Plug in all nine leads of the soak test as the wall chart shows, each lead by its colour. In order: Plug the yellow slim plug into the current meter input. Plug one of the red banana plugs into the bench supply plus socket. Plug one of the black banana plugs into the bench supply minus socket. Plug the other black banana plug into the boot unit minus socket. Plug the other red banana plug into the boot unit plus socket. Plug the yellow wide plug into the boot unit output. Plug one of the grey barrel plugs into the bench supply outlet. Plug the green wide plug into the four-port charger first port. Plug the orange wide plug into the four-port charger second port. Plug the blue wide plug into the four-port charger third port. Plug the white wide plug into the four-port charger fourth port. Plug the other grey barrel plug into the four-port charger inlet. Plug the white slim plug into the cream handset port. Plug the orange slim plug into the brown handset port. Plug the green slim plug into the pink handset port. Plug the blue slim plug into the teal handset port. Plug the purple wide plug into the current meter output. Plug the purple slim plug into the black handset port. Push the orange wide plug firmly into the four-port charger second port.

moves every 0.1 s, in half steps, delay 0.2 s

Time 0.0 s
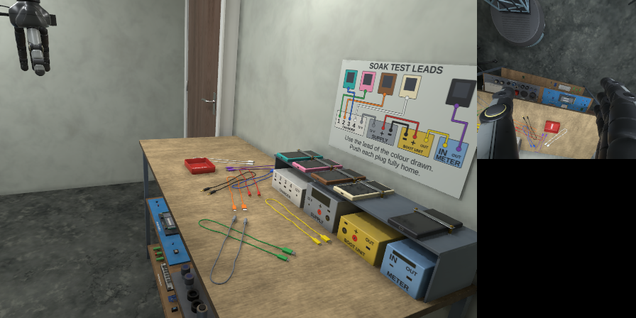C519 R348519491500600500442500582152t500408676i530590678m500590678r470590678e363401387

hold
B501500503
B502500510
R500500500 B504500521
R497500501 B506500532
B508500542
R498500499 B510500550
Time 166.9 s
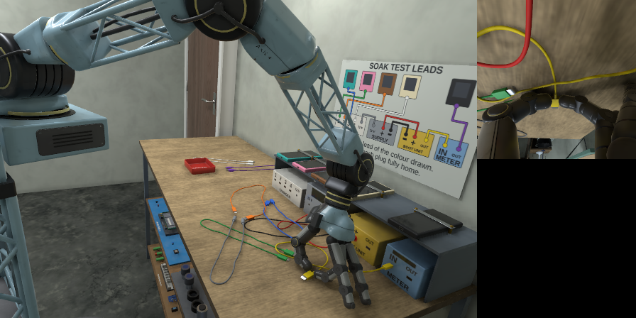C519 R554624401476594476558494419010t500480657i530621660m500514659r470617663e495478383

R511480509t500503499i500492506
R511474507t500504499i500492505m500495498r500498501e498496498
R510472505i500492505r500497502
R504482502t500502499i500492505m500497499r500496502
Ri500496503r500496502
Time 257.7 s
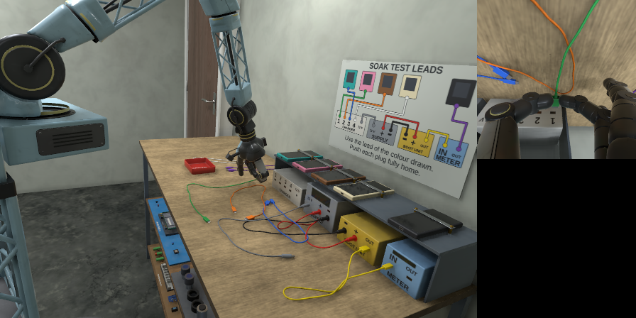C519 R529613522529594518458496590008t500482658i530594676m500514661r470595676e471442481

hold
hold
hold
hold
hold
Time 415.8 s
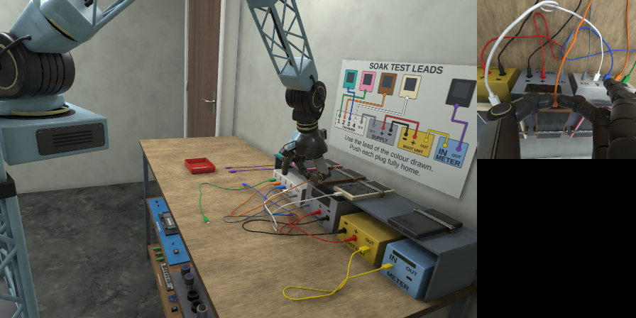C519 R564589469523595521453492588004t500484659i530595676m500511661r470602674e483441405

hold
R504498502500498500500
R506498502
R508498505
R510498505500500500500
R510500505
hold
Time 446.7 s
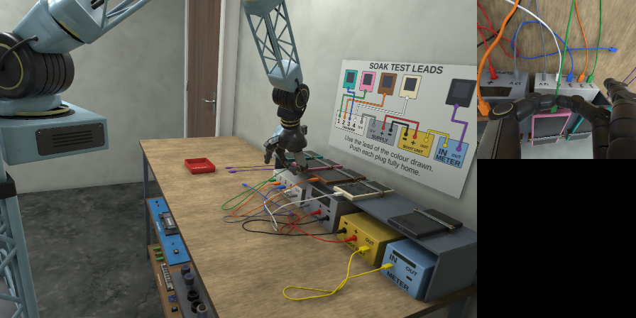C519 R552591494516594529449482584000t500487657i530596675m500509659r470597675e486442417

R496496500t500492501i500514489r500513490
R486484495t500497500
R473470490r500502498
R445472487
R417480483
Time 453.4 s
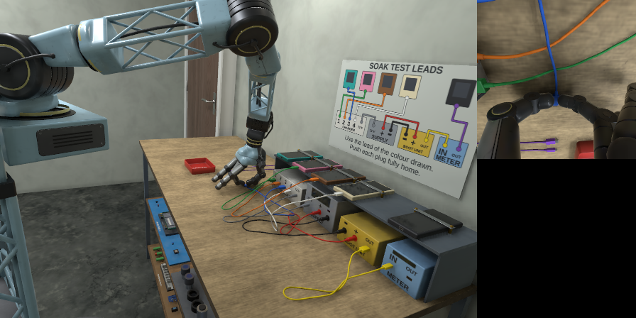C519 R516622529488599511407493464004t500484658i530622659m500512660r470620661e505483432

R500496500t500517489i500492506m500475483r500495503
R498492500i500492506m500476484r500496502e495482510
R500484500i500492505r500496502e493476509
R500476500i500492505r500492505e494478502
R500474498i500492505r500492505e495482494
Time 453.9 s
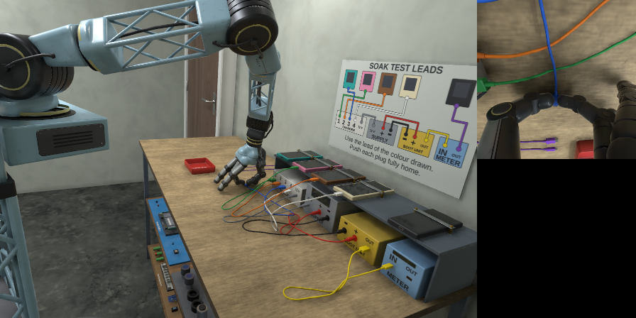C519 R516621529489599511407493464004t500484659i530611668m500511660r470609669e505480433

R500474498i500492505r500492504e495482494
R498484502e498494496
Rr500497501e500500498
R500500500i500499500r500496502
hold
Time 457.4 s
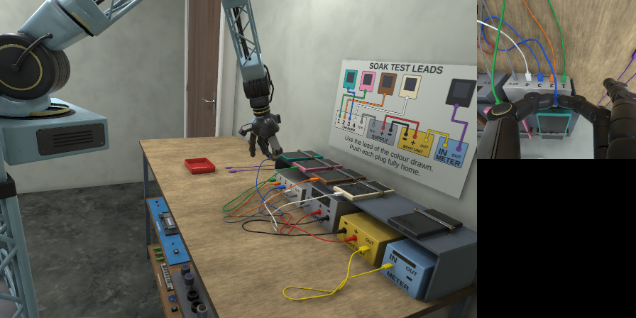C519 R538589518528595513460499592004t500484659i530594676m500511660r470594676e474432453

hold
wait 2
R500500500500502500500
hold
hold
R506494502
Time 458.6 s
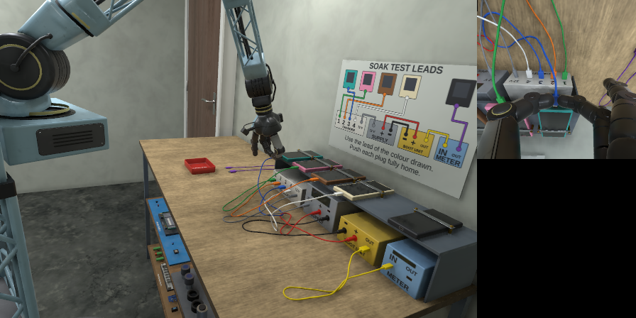C519 R540588519528595513461499592004t500484659i530594676m500511660r470594676e475433453

hold
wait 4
R502500500t500516488m500478486
Rt500517488m500477485
R504502500t500518488m500476485
R504502502
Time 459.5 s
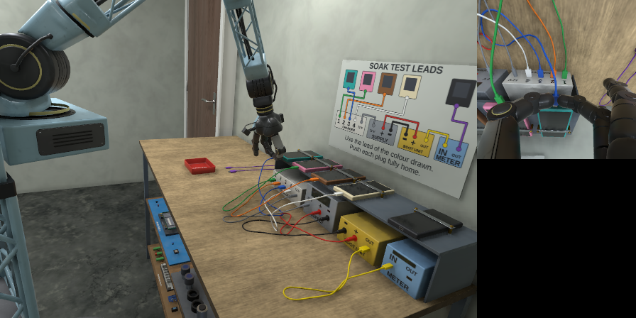C519 R541588519528595513461499592004t500484659i530594676m500511660r470594676e476433453

R504502502
R504500502
R504500502t500518487m500474483
R506500502
hold
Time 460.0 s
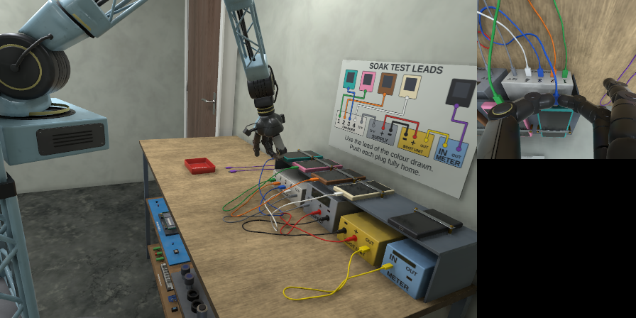C519 R542589520528595513461499592003t500485659i530594676m500512661r470594676e477434453

hold
hold
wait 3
R504498502
R506498502
R508500503
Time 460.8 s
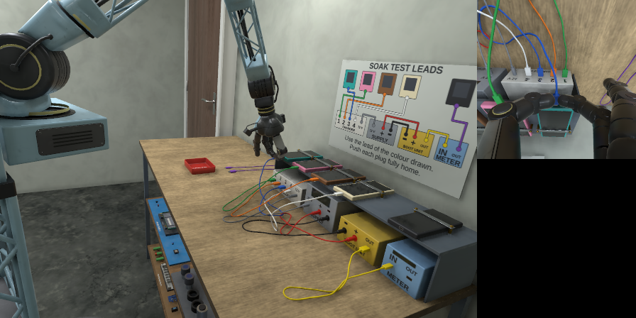C519 R542589520528595513461499592004t500485659i530594676m500512662r470594676e477434453

R510500503
Rt500517488m500473481
hold
R506500504
hold
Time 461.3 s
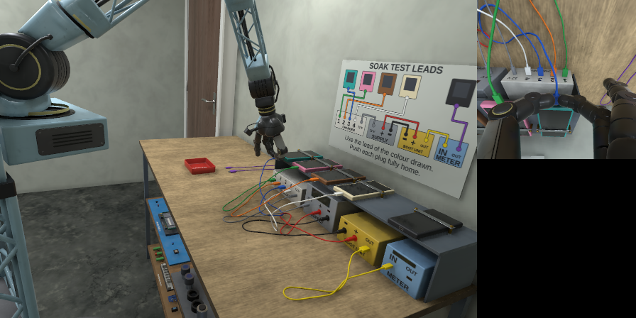C519 R543589520528595513461499592004t500485659i530594676m500512662r470594676e477434453

R504500506
hold
R504498506
hold
R504500506
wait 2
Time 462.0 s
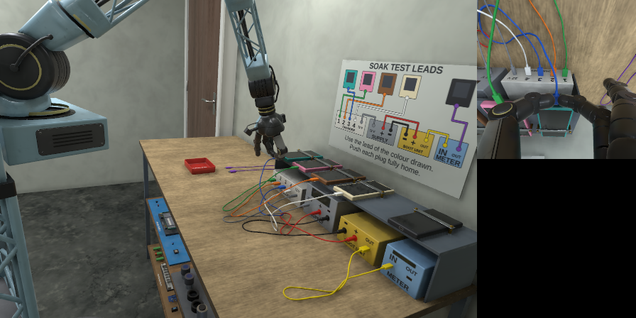C519 R543589520528595513461499592003t500485659i530594676m500512662r470594676e477434453

Rt500509495m500485492
R502500504t500501500m500499500
R502500502t500499500m500501500
R498500498502498500500
R491500493508496503500t500499500m500502500
R487502491513494507500t500498500m500502500
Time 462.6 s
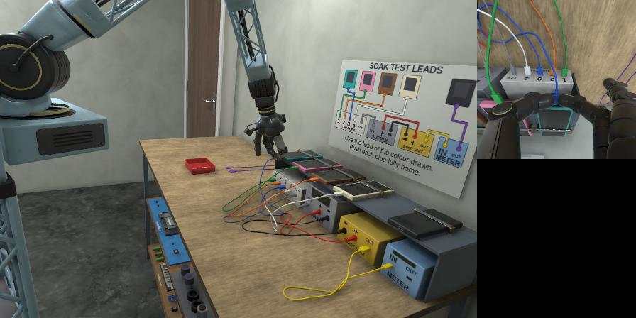C519 R543589520528595513461499592004t500484659i530594676m500512662r470594676e477434453

R487506489517492509500t500495499i500502499m500505500r500502499
R491510491517494509500t500493499i500515492m500508499r500515492
R494508498512496505500t500493499i500517491m500508499r500520489
R498502500506498502500i500516490m500505499r500517490
Rt500498499i500515489m500502499r500514490
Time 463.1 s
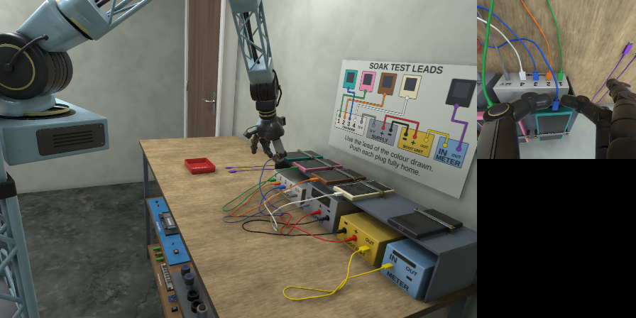C519 R540590519522594526457485589019t500478658i530606670m500520661r470607670e482437439

Ri500513491r500511491
Rr500508493
Ri500505496r500505496
hold
hold
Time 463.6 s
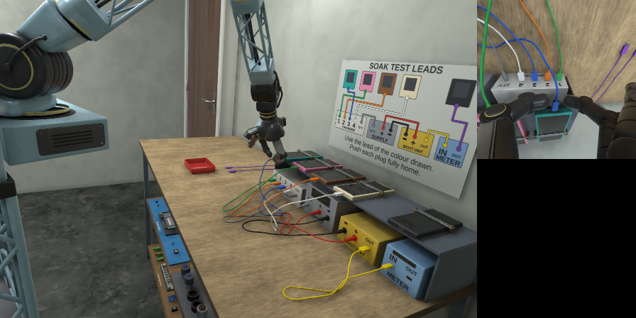C519 R540590519521594527456484589023t500476657i530623658m500522660r470623658e482438437

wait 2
R498504502t500503501m500496500
R498506502t500505501m500495500
R498506502t500505500m500495500
R498504500t500504500m500495500
Rt500503500m500495500
Rt500503500m500495500
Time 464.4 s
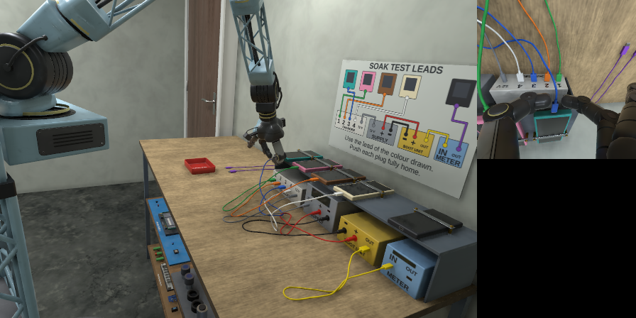C519 R540591519521594527456484589013t500480658i530624657m500517660r470625657e483438438

R502500500t500504500m500495500
Rt500504500m500495500
R502498500498500502500t500505500m500495500
R504496500498500506500t500505500
R506496500t500501499m500498499
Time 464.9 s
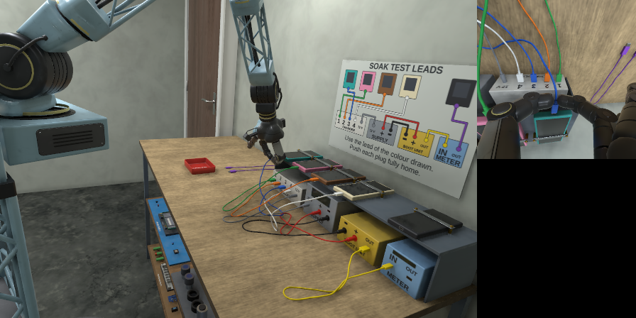C519 R540591519521594527456484589003t500484659i530624657m500510660r470625657e483438438

R508498501t500504497i500497503m500493496r500496503
R506498504i500493506r500493506
R507500507r500493506
R510500505i500496503r500494505
R511498507i500497503r500494504
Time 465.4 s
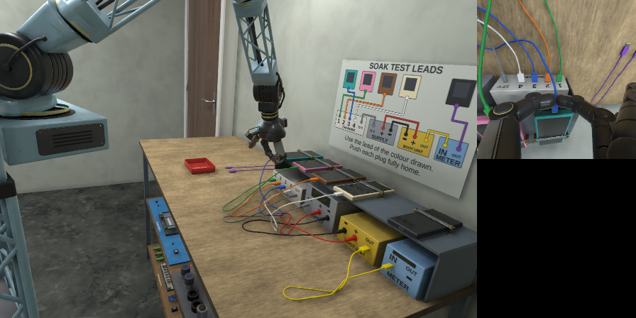C519 R540591519519595526457484589000t500486658i530622660m500509660r470621660e485440435

R513498507i500496503
R511500507
hold
hold
R508498503t500502499m500496498r500501500
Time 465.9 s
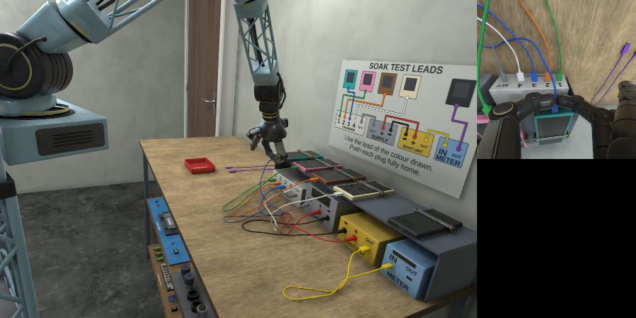C519 R541591520519595526457484589000t500487658i530614666m500508660r470613666e485441436

R506498502t500497499i500505496m500503499r500505496
R502498500t500491500i500509492m500511500r500510493
R500500500t500490501i500510492m500513501r500510492
Rt500491500m500513501
R496498500t500495500m500506500
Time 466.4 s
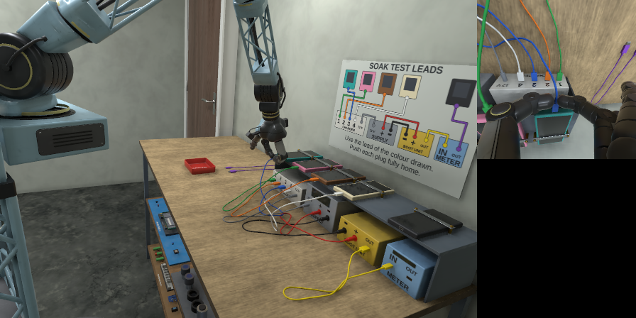C519 R541591519519595526457484589013t500480658i530622659m500517660r470622659e485440436

R486484497t500498500m500502500
R475470492
R459470491500504500500m500499500
R449482490500512500500e458454523
R441494491498522500500e452452546
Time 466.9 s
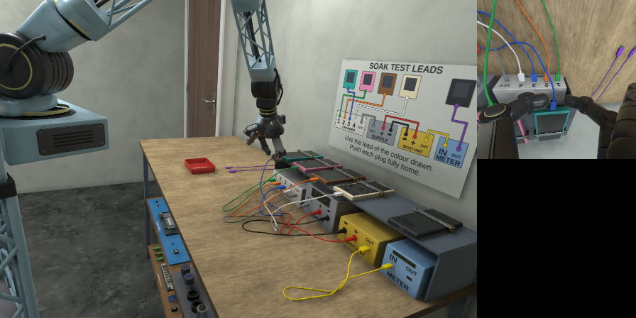C519 R536586518519595526458484589024t500476658i530625657m500523660r470624657e481435435

R437500489498528500500e445452564
R441502489498532500500e442456576
R447504492498534500500e444464578
R450504492498536498500e446470574
R452506492498536500500e450478568
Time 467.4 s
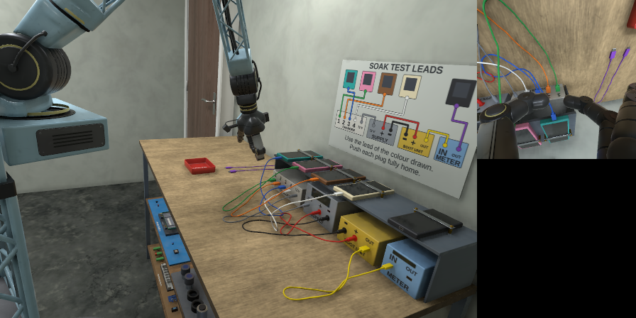C519 R523586515525595521478484596023t500476658i530625657m500522660r470624657e469425447

R454504496498538500500e455484561
R456506500496538500500e461490555
R458508503496540498500e465494555
R453512510498548498500e467502562
R450516518498556500500e473508564
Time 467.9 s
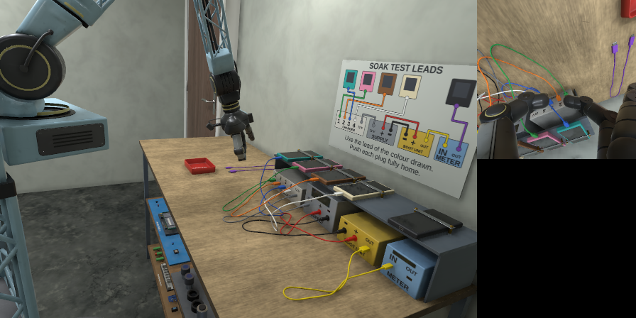C519 R511587514530595510511486598023t500476658i530625657m500522660r470624657e457419464

R454520526496558500500e483518561
R461522535496558500500
R467522539496558502500
R473520542498558502500
R479520542498558502500
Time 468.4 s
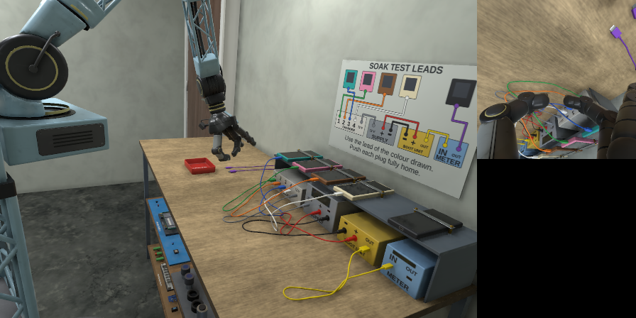C519 R499593521531595491562488578023t500476658i530625657m500522660r470624657e451424482

R480522545498558500500
R480522545498558502500
R480520545498556502500e517544537
R482520543498556502500e519544534
R482520543498558502500e517544534
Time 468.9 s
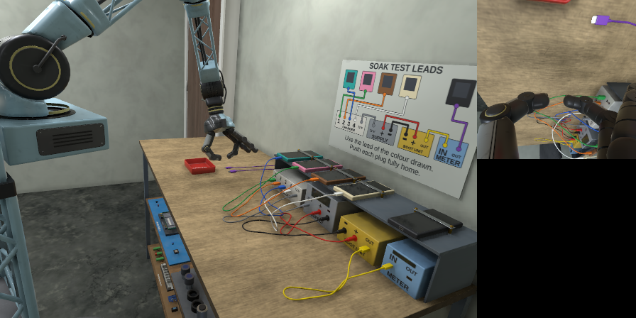C519 R494597531522595476591489540023t500476658i530625657m500522660r470624657e453432492

R484520545498558502500e518546532
R488520547500556502500
R494522548500556502500
R502520548500558502500
R512518551500558502500
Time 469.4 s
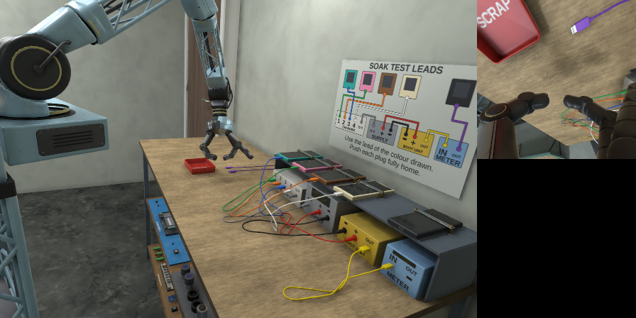C519 R489603542505594467599491489023t500476658i530625657m500522660r470624657e457444501

R522516550502556502500
R532514549502556504500e535556509
R542512548502558504500e540558503
R552512546502558502500e540560501
R558510547502556502500
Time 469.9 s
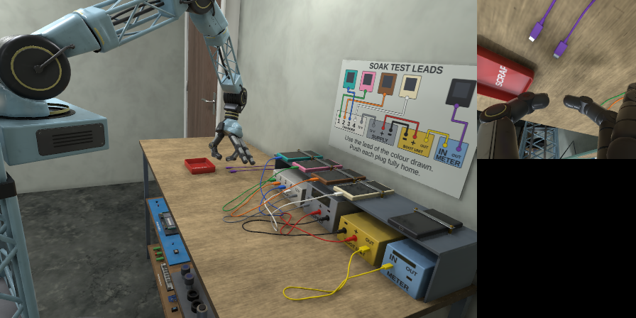C519 R495607557483594470576493436023t500476658i530625657m500522660r470624657e465460507

R558510547502548502500
R557508543502540500500
R545508536502528500500
R532504525502518500500
R519502514502508500500
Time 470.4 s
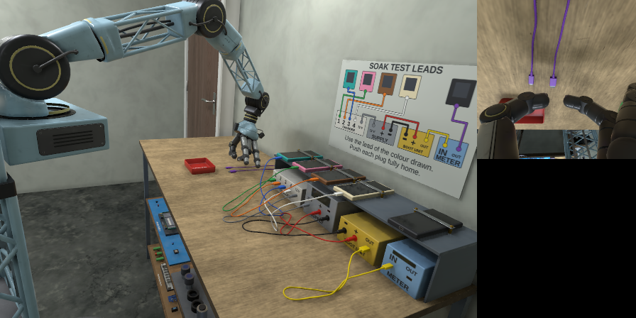C519 R509609569472594480545494411023t500476658i530625657m500522660r470624657e472476508

hold
hold
R500500500
hold
hold
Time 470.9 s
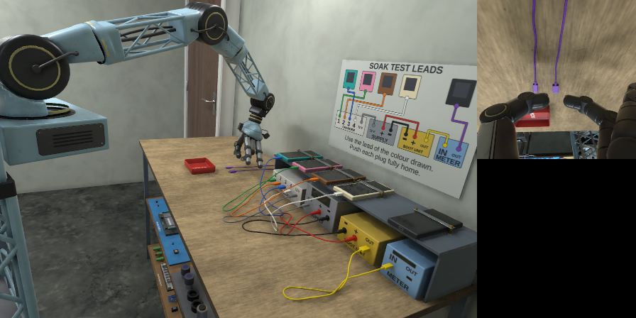C519 R511610571471594481541495409023t500476658i530625657m500522660r470624657e473479508

hold
R492512495
R485524493500498500500
R479534488
R481534490500496500500
R485536491
R490534495
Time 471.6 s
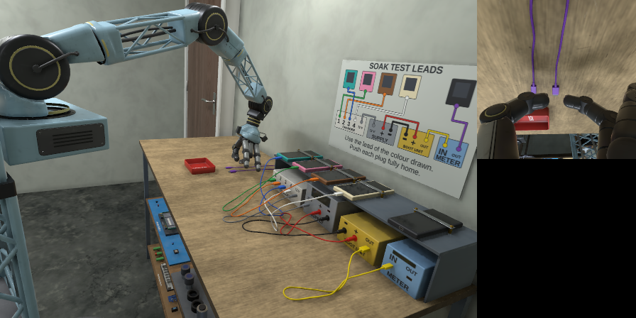C519 R508615569471594481542495410023t500476658i530625657m500522660r470624657e473480509

R496530498e506516496
R498524498
R500518498
R500512500
R500510500
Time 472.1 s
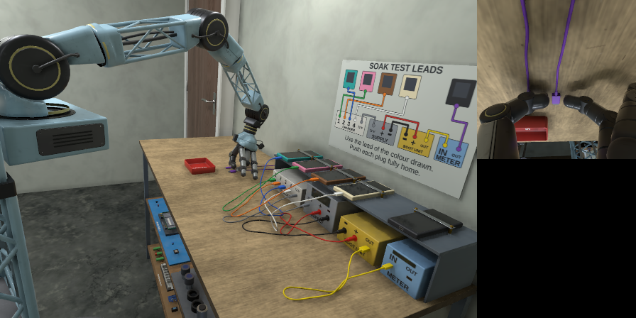C519 R506623568471594481543495410023t500476658i530625657m500522660r470624657e474484510

hold
hold
hold
hold
hold
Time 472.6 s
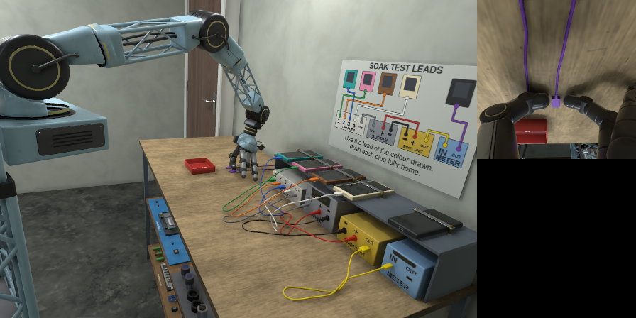C519 R507623568471594482543496410022t500476657i530625657m500522660r470624657e474484509

Rt500499501
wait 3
Rt500500501
R496504498498498498500t500504500m500496500
R496504498498496498500t500505500m500495500
Rt500505500m500495500
Rt500504500m500495500
Rt500503500m500495500
Rt500503500m500495500
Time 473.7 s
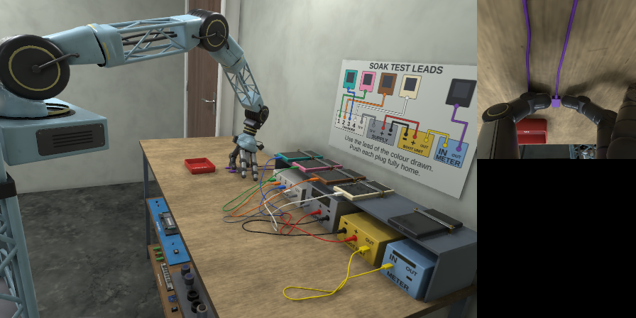C519 R506623568472594482545496411015t500479657i530625657m500518660r470624657e474483509

R498504498t500499500m500499500
Rt500501499i500499501m500497498r500499501
Rt500502499i500496503m500496497r500494505
Ri500494505r500493506
Rt500503499i500494505m500496498r500492506
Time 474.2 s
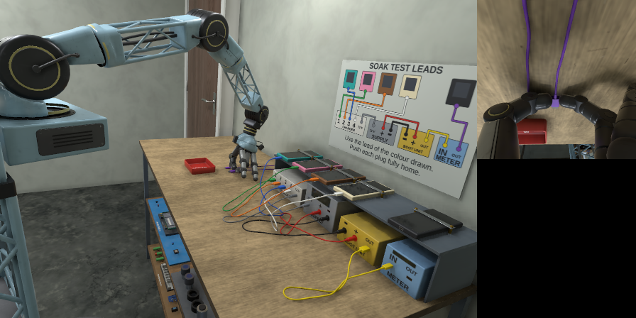C519 R506624568472594481545496411010t500481657i530625657m500514660r470624657e474484509

Ri500492506m500496499r500492506
R502500500r500493505
R508494503i500492506r500493504
R511486507500500502500t500503499i500492506m500495498r500495503
R513480507t500504498i500492506m500494497r500495503
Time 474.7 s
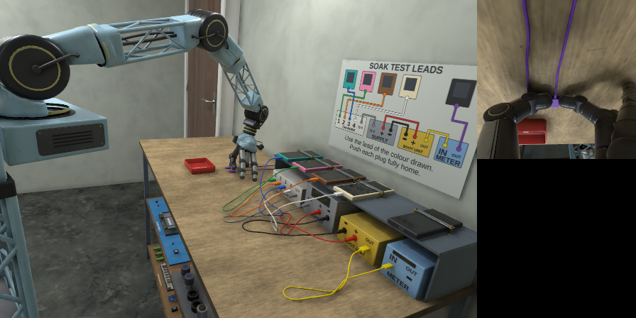C519 R507623568472594480545494411009t500481657i530618663m500513660r470612667e474484510

R512476505i500492505r500495503
R510474503t500505498i500493504m500493497r500493504
R506482502i500493504r500492504
Ri500492504m500492496r500493504
R500500500i500492504r500494503
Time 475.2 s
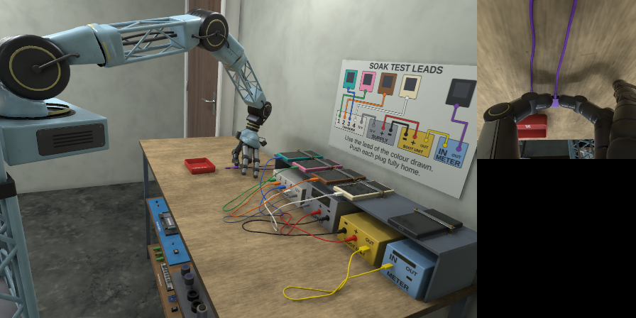C519 R510618569472594481545495411008t500481658i530606671m500513660r470603672e474482509

hold
R498496498t500507497m500490495r500499500
R495484488t500508496i500501500m500488494r500503499
R488466477t500509495i500503499m500487493r500505498
R479444460i500504498m500486492
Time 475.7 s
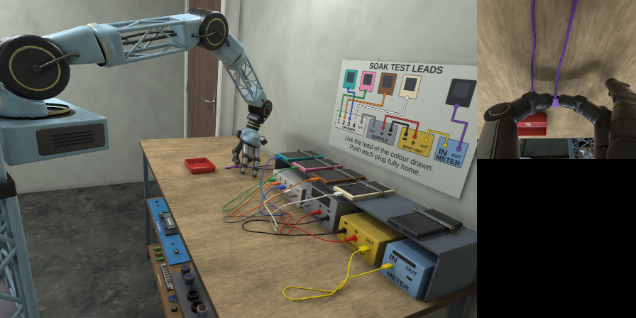C519 R510617569472594480545495411008t500481658i530598675m500513660r470596675e474482509

R474430450t500510495m500485492r500502499
R470422443t500510494i500501499m500484491e486402455
R469418441e482404450
R469416439500498502500t500511494i500498501m500483490r500499500e476406452
R465418441498494502500e472412454
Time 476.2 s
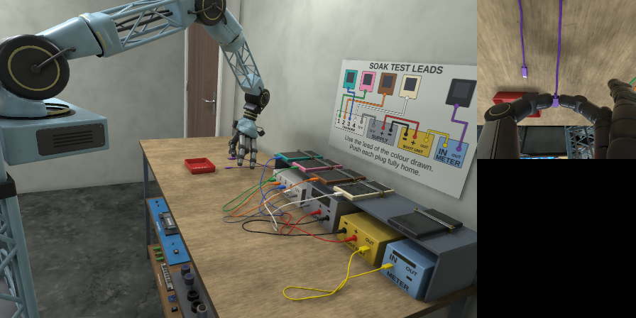C519 R504601558472594481545495411008t500482658i530601673m500513661r470601673e470457499

R465418441498490502500t500512493i500497502m500481489r500497501
R463420441498488502500
R461420439498484502500t500513492i500497502m500480488r500497502
R459420438498482502500
R459422440498480502500
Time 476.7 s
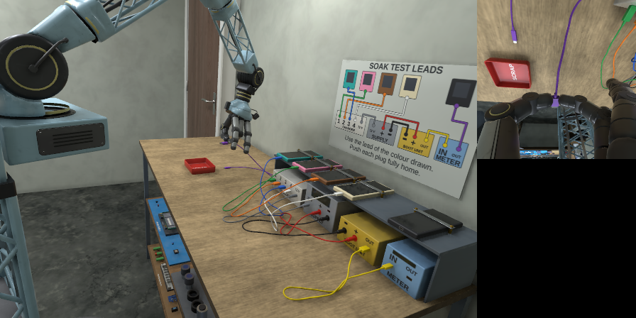C519 R495582543473594480550495413008t500482658i530599675m500513661r470598674e463439489

R457422440498478502500i500499500r500498501
R455424440498476502500e448434446
R453424440498474502500
R453426440498474502500i500499500r500499500
R451426442498472502500
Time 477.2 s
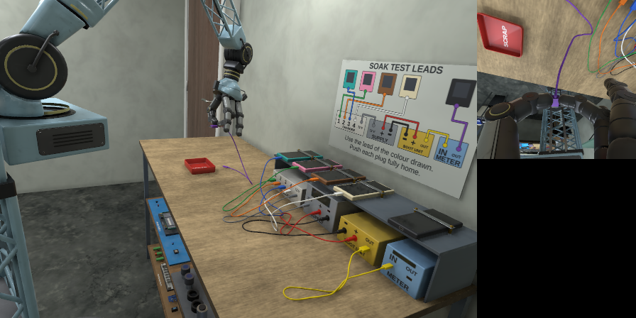C519 R484562527478594475565495424008t500482658i530596676m500513661r470596676e449419475

R449426442498470502500
R449426438498470502500
R451428438498468502500
R451428440498466502500
R453428438498466502500
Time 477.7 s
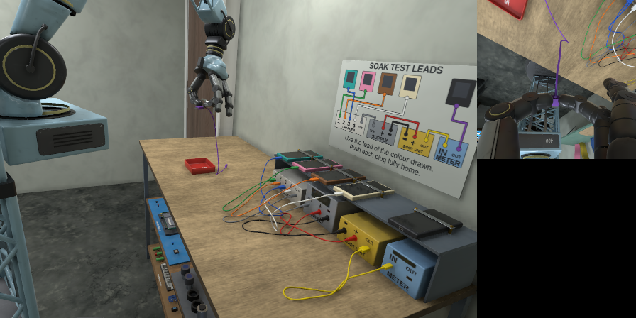C519 R472543511485594470582495443008t500482658i530595676m500513661r470595676e430403460

R457430432498466500500
R466434425498466500500
R473438418498464502500
R483444410498464502500
R493452407498464502500
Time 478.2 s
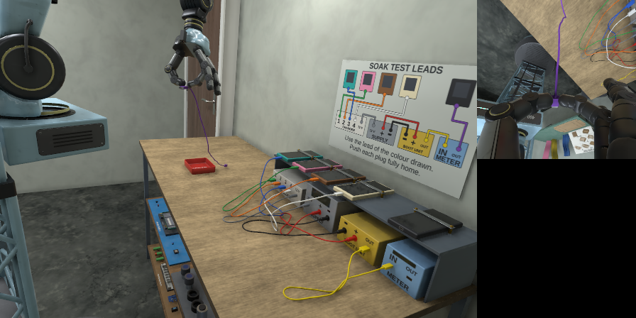C519 R460523491497594467596494474008t500482658i530595676m500513661r470595676e399391440

R506460404498464502500
R518470401498464500500
R526478400498466500500
R532486400498466500500
R540492403498464500500
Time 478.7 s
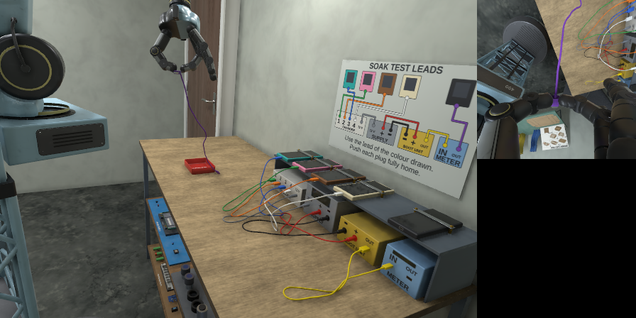C519 R461513469506594467600495504008t500482658i530595676m500513661r470595676e379390428

R546496403498464498500
R546498405498466498500
R546498407498468498500
R546498407498468498500e486504481
R546498405498468498500
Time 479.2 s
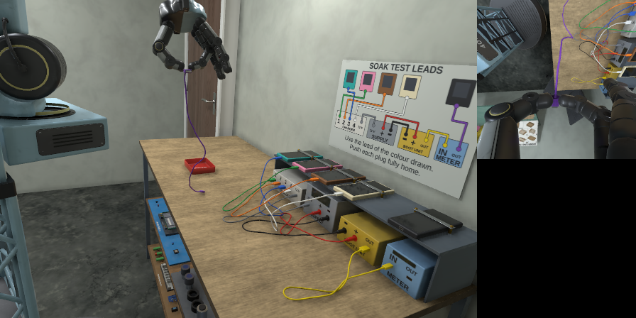C519 R471511444516594471594495535008t500482658i530595676m500513661r470595676e367391421

R546498403498468498500
R548498404498468498500
R548498404498470498500
R548498402498472498500
R546498403498474498500
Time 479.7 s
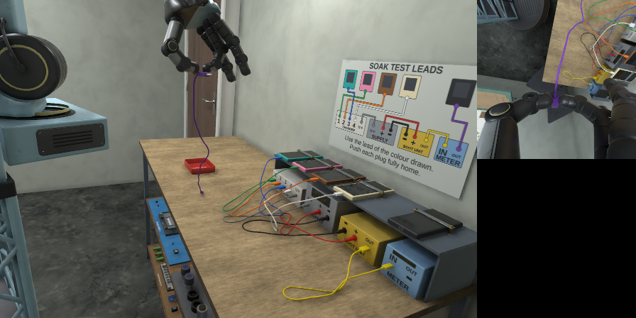C519 R483511419524594477580495560008t500482658i530595676m500513661r470595676e366392418

R546498407498476498500
R548498408498478498500
R548498404498478498500
R548498404498480500500
R546498403498482500500
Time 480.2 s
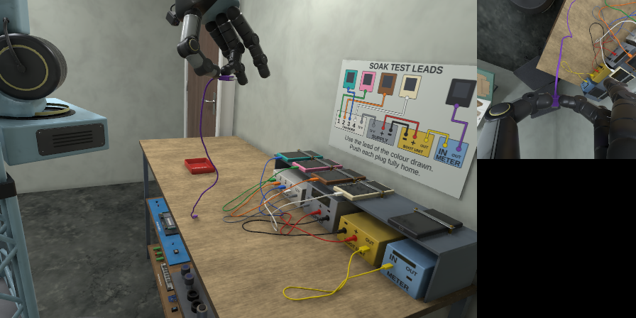C519 R495511395529594483563494577008t500482658i530595676m500513661r470595676e374391417

R545498409498486498500
R541500417498488498500
R532498430498490498500
R526500446
R515500465498498500500
